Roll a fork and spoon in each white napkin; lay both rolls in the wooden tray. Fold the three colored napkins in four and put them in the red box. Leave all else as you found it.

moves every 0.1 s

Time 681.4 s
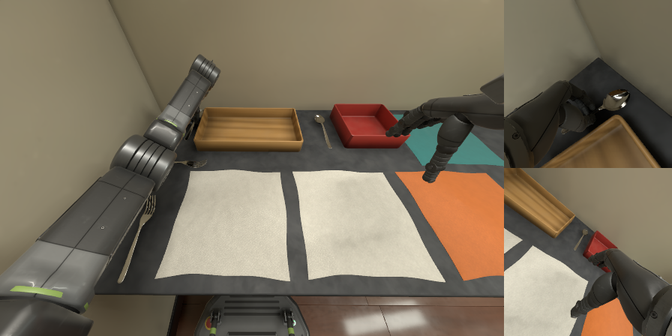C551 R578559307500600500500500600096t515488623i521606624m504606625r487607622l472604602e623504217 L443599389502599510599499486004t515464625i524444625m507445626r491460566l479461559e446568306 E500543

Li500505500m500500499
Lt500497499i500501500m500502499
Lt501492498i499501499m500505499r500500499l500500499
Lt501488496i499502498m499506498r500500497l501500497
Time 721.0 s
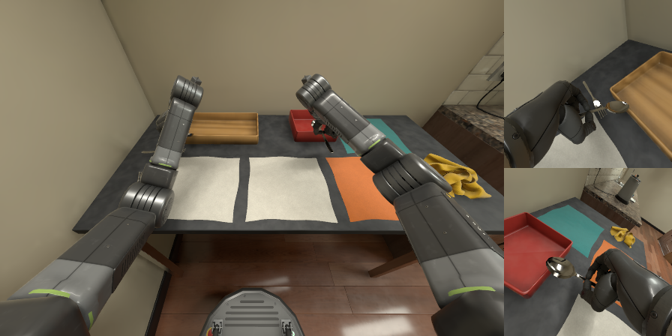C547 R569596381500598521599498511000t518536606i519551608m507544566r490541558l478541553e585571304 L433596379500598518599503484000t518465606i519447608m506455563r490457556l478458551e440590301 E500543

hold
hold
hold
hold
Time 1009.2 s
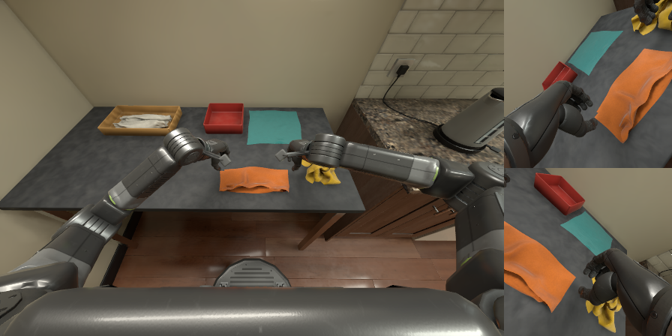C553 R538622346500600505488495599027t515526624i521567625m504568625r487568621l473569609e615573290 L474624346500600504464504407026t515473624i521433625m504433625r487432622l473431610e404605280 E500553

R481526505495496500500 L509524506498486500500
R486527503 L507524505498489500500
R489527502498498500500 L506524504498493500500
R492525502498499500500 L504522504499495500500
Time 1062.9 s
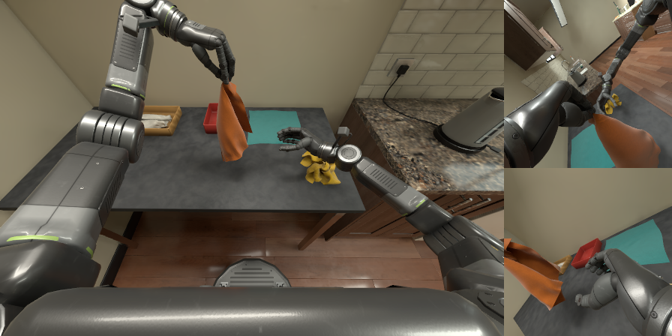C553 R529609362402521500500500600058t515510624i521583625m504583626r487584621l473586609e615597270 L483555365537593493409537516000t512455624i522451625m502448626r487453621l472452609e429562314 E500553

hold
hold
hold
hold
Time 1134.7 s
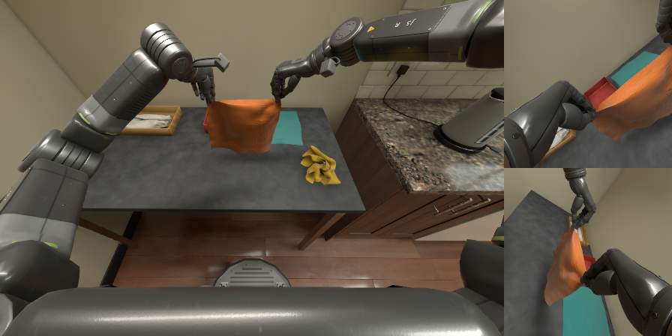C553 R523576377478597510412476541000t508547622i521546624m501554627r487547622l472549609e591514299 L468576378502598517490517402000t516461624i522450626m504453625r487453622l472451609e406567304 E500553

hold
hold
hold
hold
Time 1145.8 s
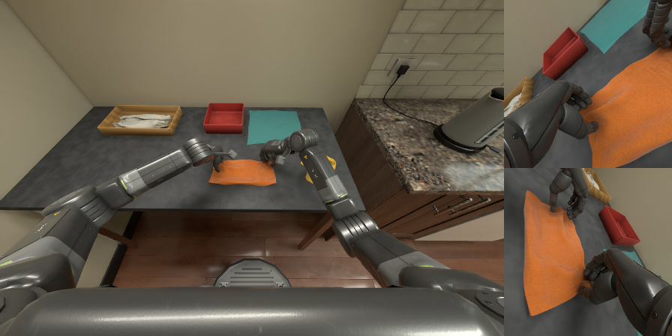C553 R520643365496600503424495564024t516527624i520567625m504566625r487565622l472565609e572617282 L466644362500600499493499400038t515480625i521426625m504428626r487427622l472427609e402595288 E500553

R501499500t499501500i501499500 L500499502i500501500l501497500
L501499503t500499500
R500499500 L500499503
R500498500 L501499503
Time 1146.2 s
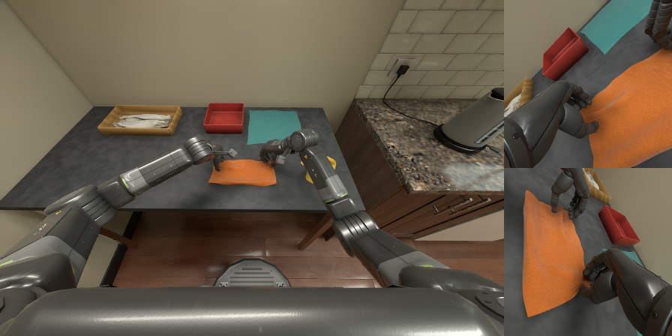C553 R520643365496600503424495564022t515528624i521565625m504565625r487565622l472567609e572617282 L466645363500600499493500400038t515479625i521427625m504426625r487427621l472425609e403595288 E500553

R501498500 L500499502
R501499500
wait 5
R500499499 L501499499
hold
hold
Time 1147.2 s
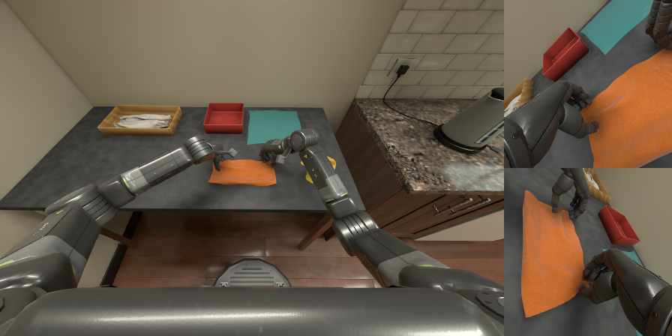C553 R520643365496600503424495564022t515529624i521565625m504565625r487565622l472567609e572617282 L466645364500600500493500400038t515479625i521427625m504426625r487427621l472425609e403595289 E500553

R500491500 L501491499
R501483500 L501483500e497491505
R502476500 L501477500
R504476499 L500478500
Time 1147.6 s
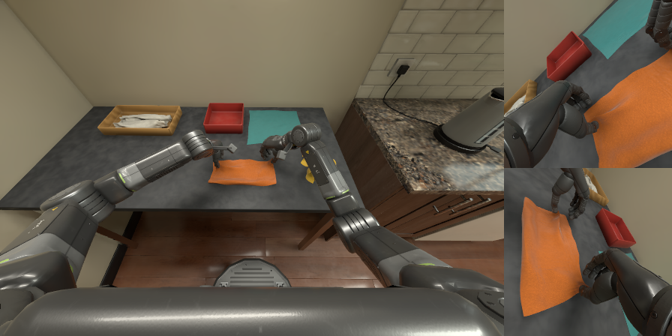C553 R520638365496600503424495564022t515529624i521565625m504565625r487565622l472567609e572616284 L466640364500600500493500400038t515479625i521427625m504426625r487427621l472425609e402593290 E500553

R505475499 L502478499500502500500
R506476498500500501500 L502479499500504500500
R509475497501500501500 L504480498501509500500
R512476496501500501500 L505481498501514500500
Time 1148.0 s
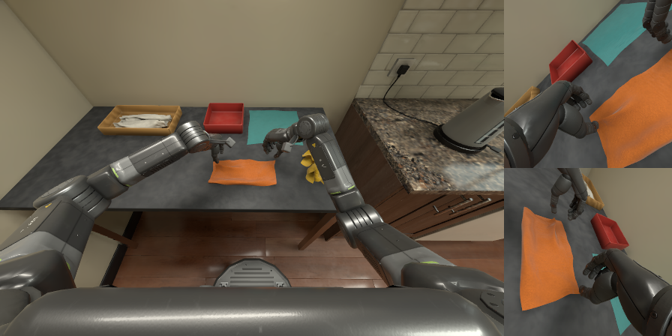C553 R523628365495600504424494564022t515529624i521565625m504565625r487565622l472567609e574614286 L467631364500600500485500401038t515479625i521427625m504426625r487427621l472425609e401590291 E500553

R517477494501500501500 L507482497500518500500
R520479492501500502500 L509484496500518500500
R522481490 L511486495500517500500
R524484489501500501500 L512489494500516500500
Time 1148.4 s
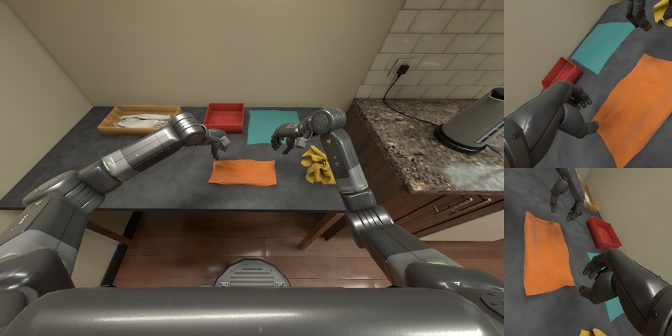C553 R530620362494600505424492564022t515529624i521565625m504565625r487565622l472567609e579613285 L471625363500600500462500408038t515479625i521427625m504426625r487427621l472425609e399586292 E500553

R524487489501500501500 L512491495500515500500
R523490489 L511493495500514500500
R521491490500500501500 L511495494500512500500
R519493491 L510497495500510500500
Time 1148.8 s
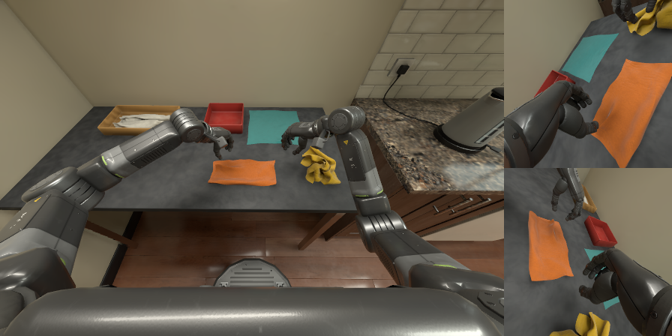C553 R539616359492599506424490564022t515529624i521565625m504565625r487565622l472567609e585613282 L475623361500600500446500416038t515479625i521427625m504426625r487427621l472425609e399584293 E500553

R513496494 L507498496500506500500
hold
hold
R499499499501500500500
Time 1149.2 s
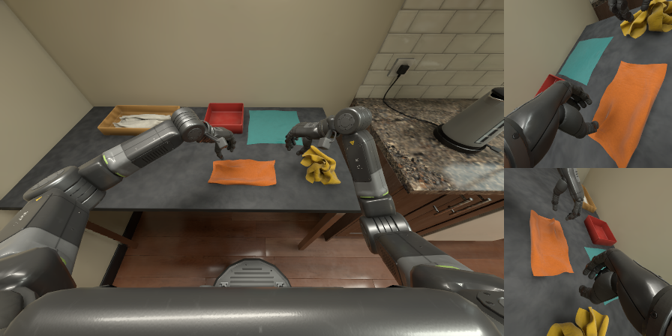C553 R541616358492600506424490564022t515529624i521565625m504565625r487565622l472567609e587612281 L476623360500600500443500418038t515479625i521427625m504426625r487427621l472425609e400584294 E500553

hold
hold
hold
R499498499501499501500
R496495499502497502500
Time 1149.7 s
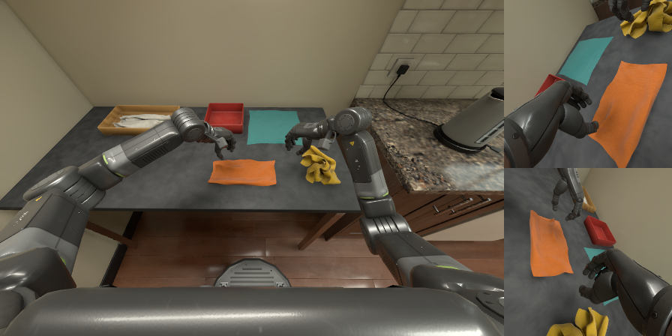C553 R541616358492599507424489564022t515529624i521565625m504565625r487565622l472567609e588613281 L476623360500600500443500418038t515479625i521427625m504426625r487427621l472425609e400584294 E500553

R493492499504495503500e506497500
R490489498506493503500e510494500
R487486497508492505500e514493499
R484482496510490507500e514493498
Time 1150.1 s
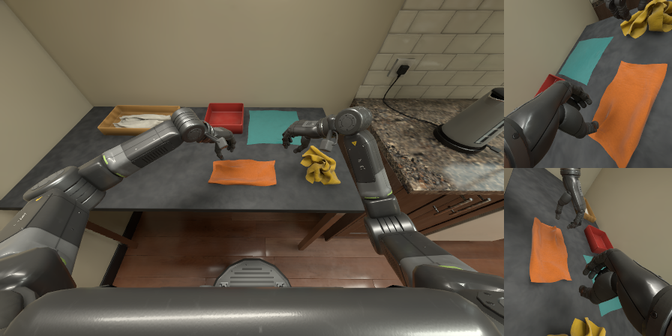C553 R537612358486598514419481556022t515529624i521565625m504565625r487565622l472567609e591611281 L476623360500600500443500418038t515479625i521427625m504426625r487427621l472425609e400584294 E500553

R482480494511489508500e517492497
R480478491512488509500e519490497
R478476487512487511500e521489496
R477474484511487513500e522488495
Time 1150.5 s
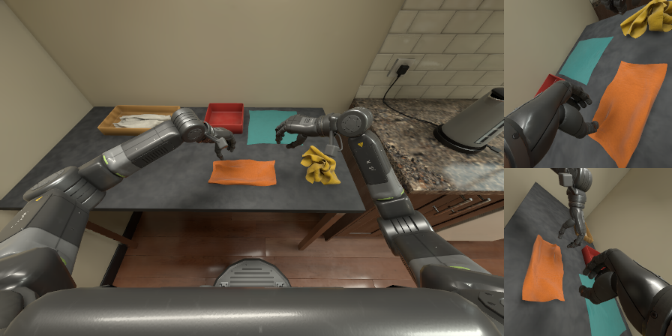C553 R529604355472593525415464538022t515529624i521565625m504565625r487565622l472567609e598607280 L476623360500600500443500418038t515479625i521427625m504426625r487427621l472425609e400584294 E500553

R477472481511487515500e524485494
R479471479510488517500e525484493
R482470477508490518500e526482492
R485470476505493520500e527480490
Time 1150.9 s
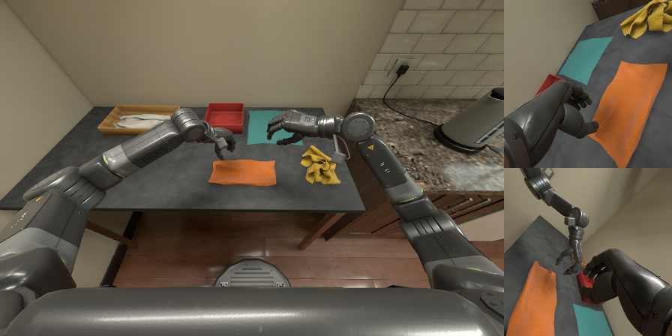C553 R519592347448580531421442518022t515529624i521565625m504565625r487565622l472567609e608601277 L476623360500600500443500418038t515479625i521427625m504426625r487427621l472425609e400584294 E500553

R488471477503496521500e527478488
R492473479501499521500e527477487
R496477482499504520500e526477486
R499483485496508519500e524478484
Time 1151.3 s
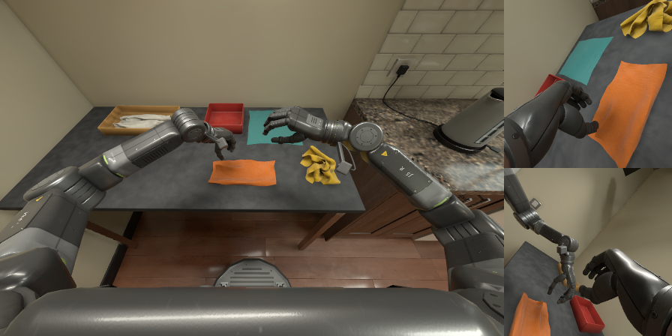C553 R515581340428562531439422516022t515529624i521565625m504565625r487565622l472567609e619592272 L476623360500600500443500418038t515479625i521427625m504426625r487427621l472425609e400584294 E500553

R503489488494512517500e522478483
R509493495492516514500e519478484
R517496505491520511500e517478487
R525496518491524508500e514479490
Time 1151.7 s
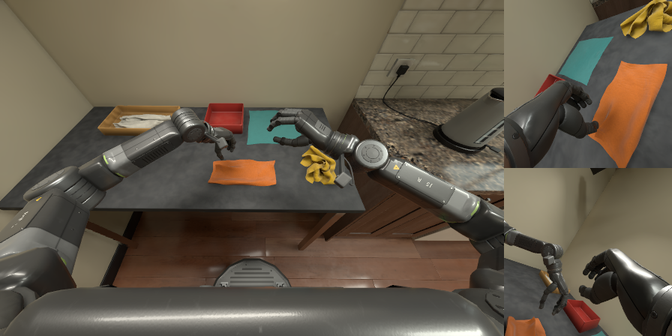C553 R518578338424551541461414534022t515529624i521565625m504565625r487565622l472567609e627583266 L476623361500600500443500418038t515479625i521427625m504426625r487427621l472425609e400584294 E500553

R532497528492526504500e511480494
R537496534492526500500e508481498
R540498534492524497500e506482500
R540502530490523495500e505484500
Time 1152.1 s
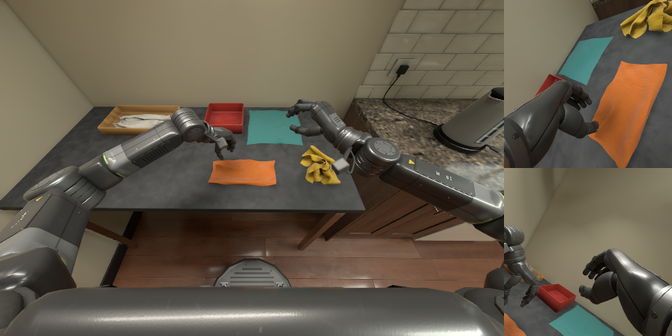C553 R533577351441555559478419554022t515529624i521565625m504565625r487565622l472567609e630575265 L476623360500600500443500418038t515479625i521427625m504426625r487427621l472425609e399584294 E500553

R540506525489521493500e505485499
R539510518487519491500e504485499
R538514512485517490500e504485499
R536516505484515490500e504486498
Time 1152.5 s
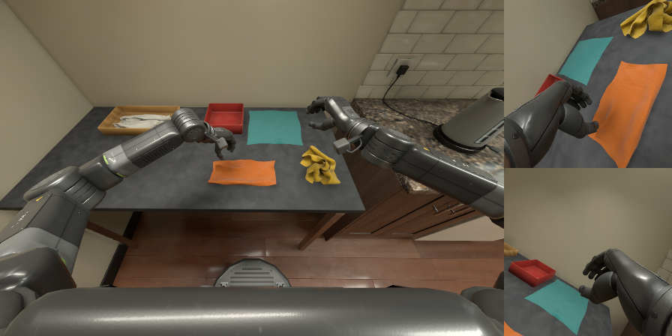C553 R550582360464571561486432572022t515529624i521565625m504565625r487565622l472567609e632569264 L476623361500600500443500418038t515479625i521427625m504426625r487427621l472425609e399584294 E500553

R533518500483512490500e504488497
R530517495483510489500e504488497
R526516490483507490500e503488497
R522515487483505491500e503490497
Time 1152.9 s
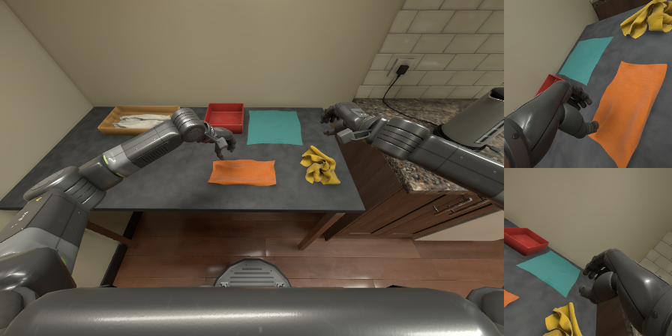C553 R563590358483587546489452587022t515529624i521565625m504565625r487565622l472567609e634564263 L476623360500600500443500418038t515479625i521427625m504426625r487427621l472425609e399584294 E500553

R519514485483504492500e502492498 L499499499
R515512484485502493500
R513510483486501494500
R510507484488500495500
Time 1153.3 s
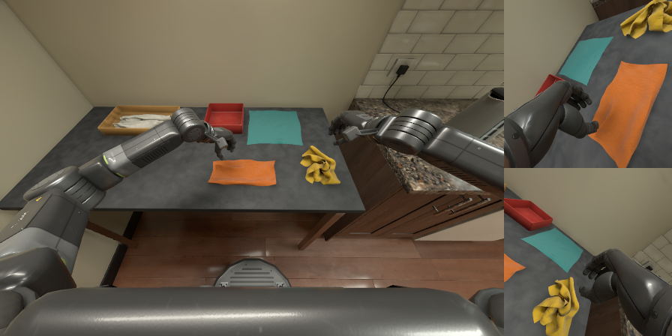C553 R570596352493596527489472595022t515529624i521565625m504565625r487565622l472567609e634562261 L476623361500600500443500418038t515479625i521427625m504426625r487427621l472425609e399584294 E500553

R507505486490499496500
R505504488492499497500
R504502491494499497500
R502501494496500498500
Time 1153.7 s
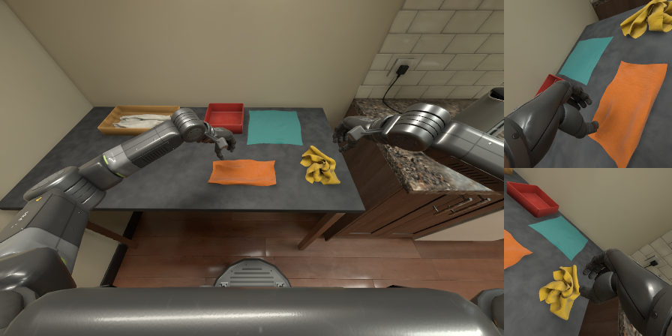C553 R573598347497599516487484598022t515529624i521565625m504565625r487565622l472567609e635560261 L476623361500600500443500418038t515479625i521427625m504426625r487427621l472425609e399584294 E500553

hold
R499499498
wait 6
R498499499
hold
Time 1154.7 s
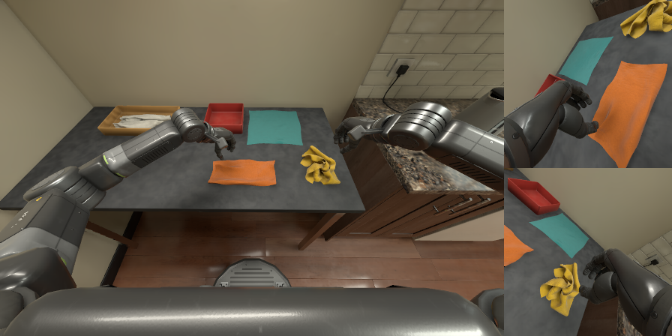C553 R574598346498599514487486598022t515529624i521565625m504565625r487565622l472567609e635560261 L476623361500600500443500418038t515479625i521427625m504426625r487427621l472425609e399584294 E500553

hold
hold
L507499498500505500500
L514500497500509500500
L519500496500512500500
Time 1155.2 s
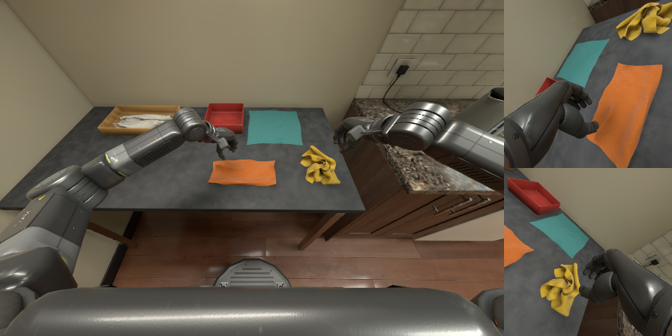C553 R573598346498599514487486598022t515529624i521565625m504565625r487565622l472567609e635560261 L479623360500600500438500421038t515479625i521427625m504426625r487427621l472425609e401584295 E500553

L521501496500513500500
L523501496500514500500
L525502495500516499500e514498510
L526503495500517499500
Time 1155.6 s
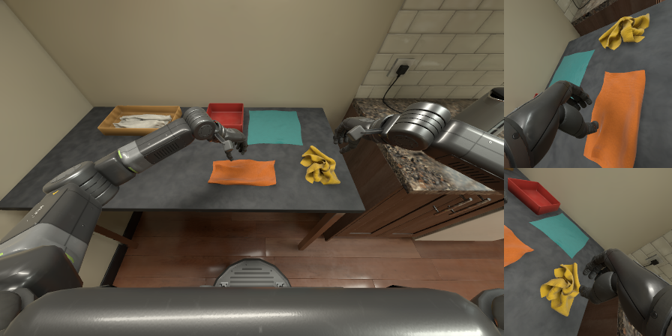C553 R573598346498599514487486598022t515529624i521565625m504565625r487565622l472567609e635560261 L488624359500600500424500435038t515479625i521427625m504426625r487427621l472425609e406584298 E500553

L528505495500519500500
L529506495500519500500
L529507495501520500500
L528508495501520499500
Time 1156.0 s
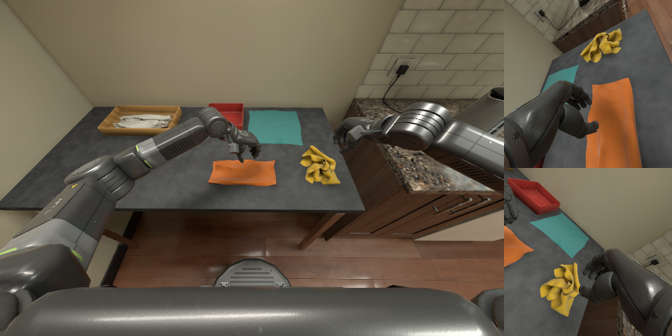C553 R573599346498599514487486598022t515529624i521565625m504565625r487565622l472567609e635560261 L499627357499600500410499457038t515479625i521427625m504426625r487427621l472425609e414585303 E500553

L526509495500519499500
L524512495500518500500
L522514495500517500500
L519515496500515500500
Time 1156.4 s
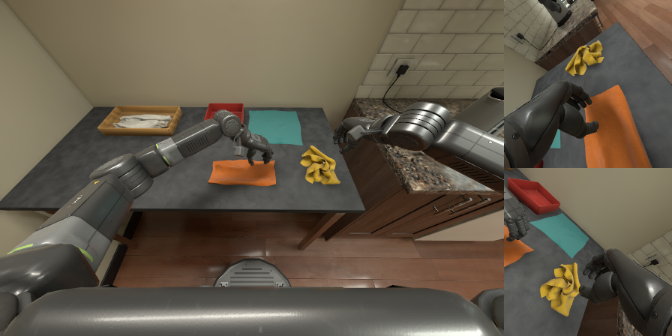C553 R573598346498599514487486598022t515529624i521565625m504565625r487565622l472567609e635560261 L509632356500600500402500480038t515479625i521427625m504426625r487427621l472425609e425587306 E500553

L517515497500514500500
L515515497500512500500
L513514497500511500500
L508508498
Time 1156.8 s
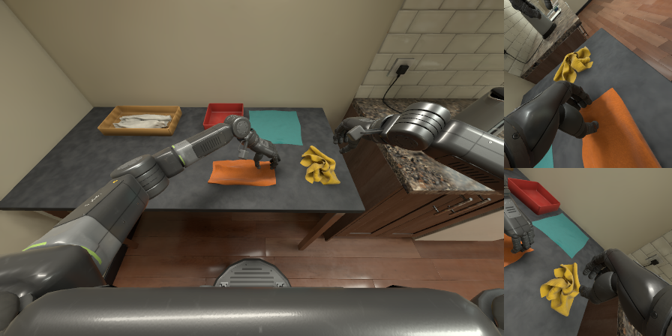C553 R573598346498599514487486598022t515529624i521565625m504565625r487565622l472567609e634560261 L516638355499600499400499498038t515479625i521427625m504426625r487427621l472425609e433588307 E500553

L503503498501503500500
hold
hold
hold
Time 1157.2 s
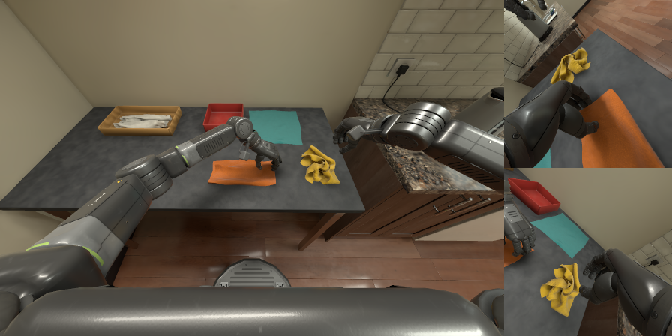C553 R573598346498599514487486598022t515529624i521565625m504565625r487565622l472567609e634560261 L517639355499600500400499500038t515479625i521427625m504426625r487427621l472425609e435589307 E500553

hold
hold
L498498500
hold
hold
L499499499
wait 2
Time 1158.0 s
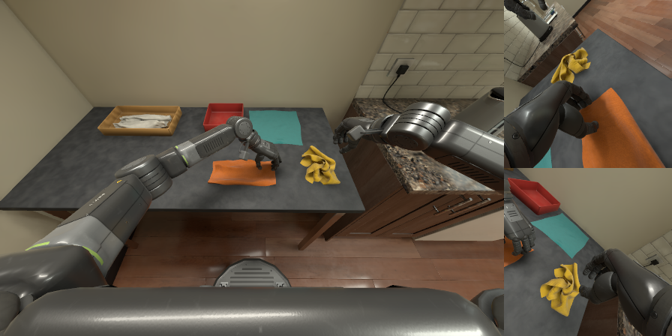C553 R573598346498599514487486598022t515529624i521565625m504565625r487565622l472567609e634560261 L517639355499600500400499500038t515479625i521427625m504426625r487427621l472425609e435589307 E500553

L499504499t500501499i500499500r500499500l500499500
L498507498
L498507498t500501500
L498502499
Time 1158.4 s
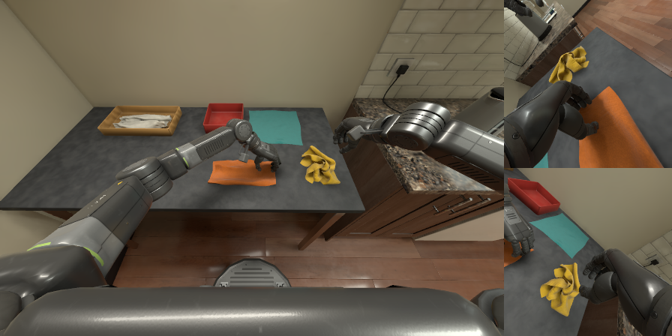C553 R573598346498599514487486598022t515529624i521565625m504565625r487565622l472567609e634560261 L516642355499600500400499500039t515480624i521426625m504426625r487426621l472424609e435590306 E500553

hold
hold
L499501499
L499505499
L498507499
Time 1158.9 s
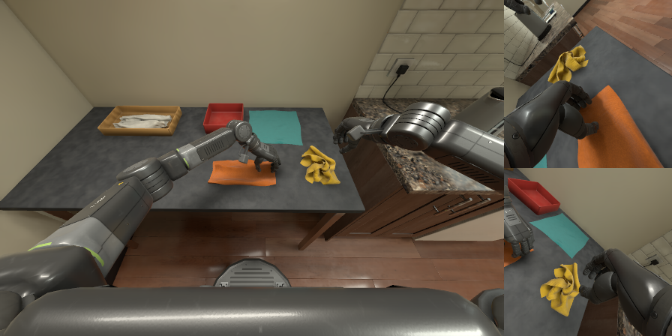C553 R573598346498599514487486598022t515529624i521565625m504565625r487565622l472567609e634560261 L516643355499600500400499500039t515480625i521426625m504426625r487426621l472424609e435590306 E500553

L498506499
L499503499
hold
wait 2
L499500499
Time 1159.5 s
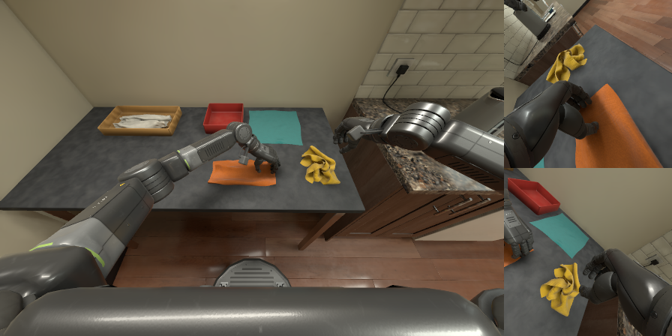C553 R573598346498599514487486598022t515529624i521565625m504565625r487565622l472567609e634560261 L516645355499600500400499500039t515480625i521426625m504426625r487426621l472424609e435591306 E500553

L499502499
L499503499
L499503499
L498503499m500499500
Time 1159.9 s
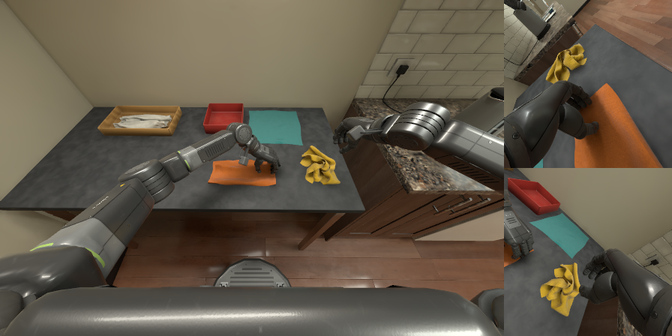C553 R573598346498599514487486598022t515529624i521565625m504565625r487565622l472567609e634560261 L516645355500600500400500500039t515480625i521427625m504427625r487426621l472424609e435591306 E500553

R499499499 L498503499i500499500
hold
L498504499m500499501
hold
Li500498501
Lm500498501
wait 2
Lt500500499
L498503499500500500500
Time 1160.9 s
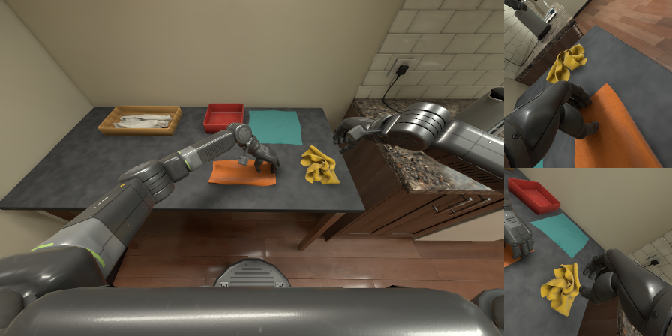C553 R573598346498599514487486598022t515529624i521565625m504565625r487565622l472567609e635560261 L516645355500600500400500500039t515480624i521427626m504427625r487426621l472424609e436592306 E500553

Li500497500
Lm500497501
Lt500500501
Li501497500
L499503499
hold
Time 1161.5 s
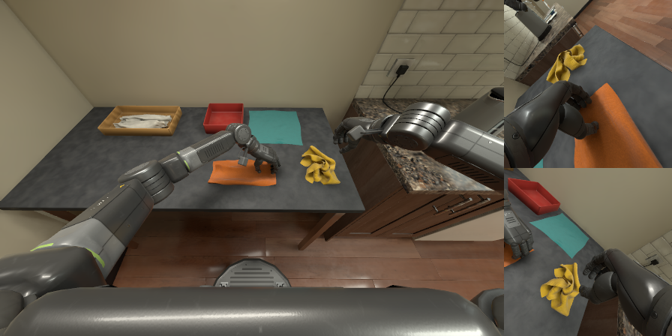C553 R573598346498599514487486598022t515529624i521565625m504565625r487565622l472567609e635560261 L516645355501600501400501500040t515480624i521425625m504426625r487426621l472424609e435592306 E500553

Li500499500
hold
Li500500501
Lt500497499i500501500m500502500r500502500l500502500
Lt500495500i500505500m500505500r500505500l500504500
Lt500495500i500505500l500504500
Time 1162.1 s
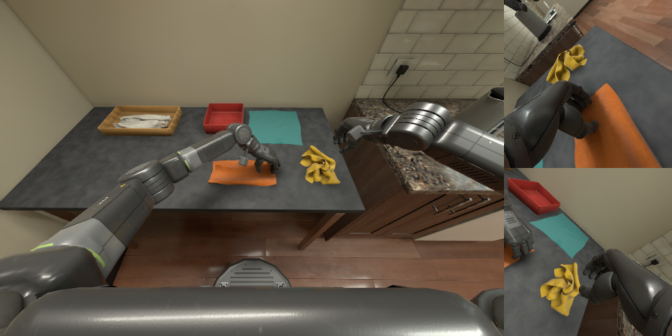C553 R573598346498599514487486598022t515529624i521565625m504565625r487565622l472567609e634560261 L517645355501600501400501500035t515478624i521427625m504429625r487429621l472427609e435592306 E500553

Lt500496500i500505500m500505500r500505500l500505500
Lt500496500i500505500m500505500r500505500l500505500
Lt500496500i500505500m500505500r500505500l500505500
Lt500495500i500505500m500505500r500505500l500505500
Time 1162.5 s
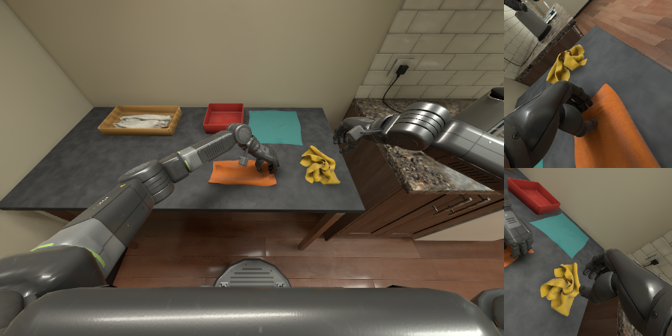C553 R573598346498599514487486598022t515529624i521565625m504565625r487565622l472567609e634560261 L516645355501600501400501500026t515474624i521432625m504434625r487434621l472432609e435592306 E500553

Lt500495500i500505500m500505500r500505500l500506500
Lt500495500i500505500m500505500r500505500l500506500
Lt500495500i500505500m500505500r500505500l500506500
Lt500494500i500505500m500505500r500505500l500506500
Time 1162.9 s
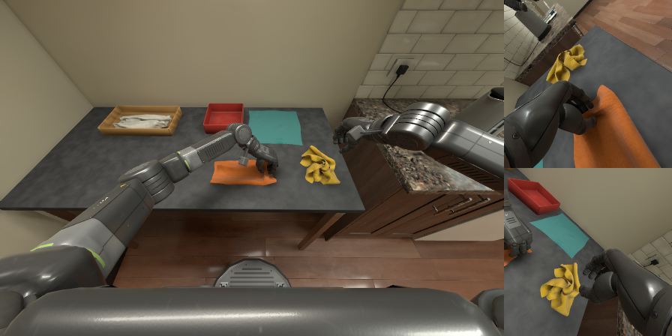C553 R573598346498599514487486598022t515529624i521565625m504565625r487565622l472567609e634560261 L516645355501600500400501500015t515470625i521438626m504441625r487442622l472441610e435592306 E500553

Lt500494500i500505500m500505500r500505500l501506500
Lt500493500i500506500m500505500r500505500l501506500
Lt500497499i500506500m500506500r500505500l500506500
Li500507500m500506500r500505500l500506500
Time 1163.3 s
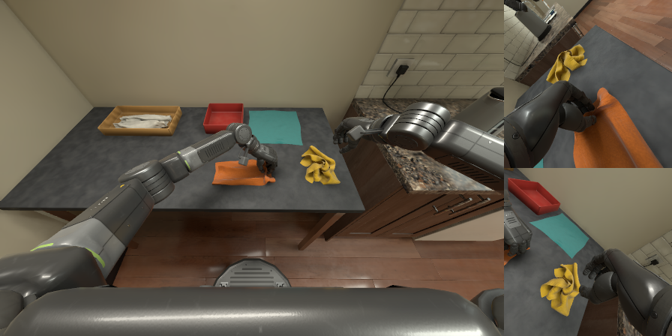C553 R573598346498599514487486598022t515529624i521565625m504565625r487565622l472567609e634560261 L517645355501600501400501500008t515467625i521444626m504445626r487448622l472448610e435592306 E500553

Lt500498499i500507499m500502499r500505500
Li500508498r500504500
L497503499t500492498i499505498m500502499r500503500
Lt502479493i498510496m501506498
